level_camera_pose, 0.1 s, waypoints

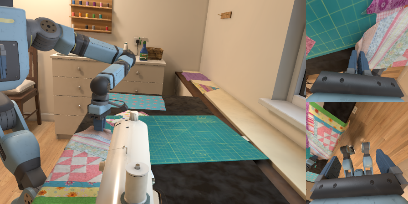R -366 119 491, 0 100 0, -67 0 -75, 94. L -188 405 918, 1 100 -1, -27 -1 -96, 7. Camera 447, 2 29 96, 100 -8 0
R409530373500600500433500425094 L453601480501600499473499404007

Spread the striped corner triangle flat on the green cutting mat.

L463601491501600499456499410004
